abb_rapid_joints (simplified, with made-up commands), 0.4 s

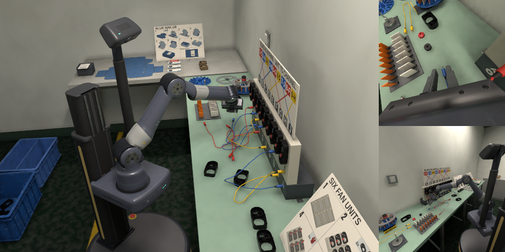R joints -63 49 58 39 50 -67, 263 645 76, -24 61 -75, 93 36 0, 23. Torso joints 355. Base. Camera 1049 -874 956, -51 70 -49, 83 56 -6
MoveAbsJ [-63.2,48.9,58.0,39.4,50.2,-67.3], v10, fine, tool0;
g_MoveTo 22.7;
Set_torso [355.0];
Set_base [0.0,0.0,0.0];

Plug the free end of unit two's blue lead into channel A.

MoveAbsJ [-63.2,49.9,58.1,40.4,50.2,-69.5], v30, fine, tool0;
Set_base [0.2,0.1,0.0];
